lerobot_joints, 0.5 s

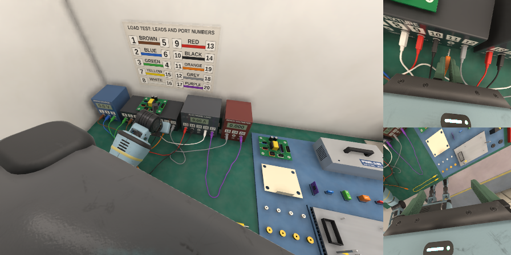R joints 130 43 -75 104 -61 115 -110, 377 -210 494, 0 0 -100, 0 -100 0, 110. L joints 22 20 3 106 11 -84 16, 497 395 52, 51 15 -85, 26 -97 -1, 11. Torso joints 492. Base. Head 28 47. Camera 117 37 616, 60 31 -73, 46 -89 0
{"right_j1.pos": 129.8, "right_j2.pos": 42.7, "right_j3.pos": -75.3, "right_j4.pos": 103.6, "right_j5.pos": -61.4, "right_j6.pos": 115.3, "right_j7.pos": -110.1, "right_grip.pos": 100, "left_j1.pos": 21.8, "left_j2.pos": 19.5, "left_j3.pos": 3.5, "left_j4.pos": 105.7, "left_j5.pos": 10.9, "left_j6.pos": -83.7, "left_j7.pos": 15.5, "left_grip.pos": 10, "t1.pos": 492.5, "forward.pos": 0.0, "left.pos": 0.0, "turn_left.pos": 0.0, "pan.pos": 27.5, "tilt.pos": 47.1}

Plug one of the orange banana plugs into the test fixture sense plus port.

{"right_j1.pos": 129.7, "right_j2.pos": 42.7, "right_j3.pos": -75.3, "right_j4.pos": 103.6, "right_j5.pos": -61.3, "right_j6.pos": 115.3, "right_j7.pos": -110.1, "right_grip.pos": 100, "left_j1.pos": 23.4, "left_j2.pos": 19.4, "left_j3.pos": 3.1, "left_j4.pos": 103.6, "left_j5.pos": 10.6, "left_j6.pos": -83.2, "left_j7.pos": 15.5, "left_grip.pos": 5, "t1.pos": 492.4, "forward.pos": 0.0, "left.pos": 0.0, "turn_left.pos": 0.0, "pan.pos": 27.5, "tilt.pos": 47.1}
